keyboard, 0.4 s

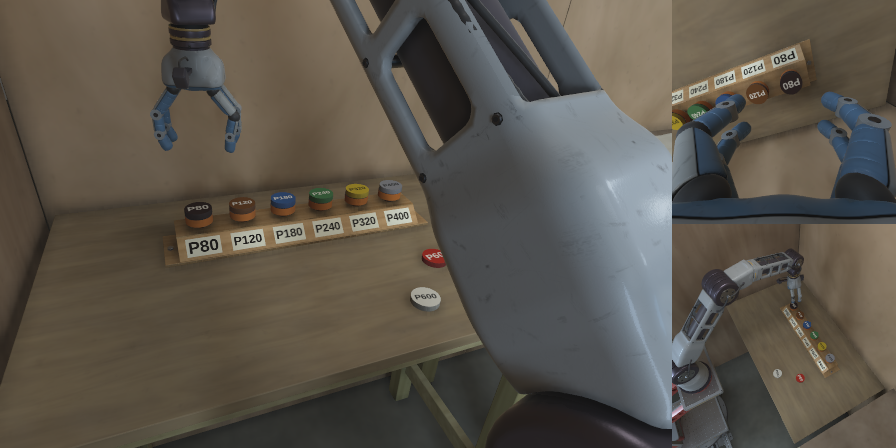R -216 252 697, -2 100 5, -100 -2 -9, 84, tips 18 -50 146, 18 50 147, -18 50 147, -18 -50 146. Camera 465, 3 50 86, 100 -6 0

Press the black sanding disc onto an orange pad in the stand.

> d45 r6 s8 i7 q12 j1
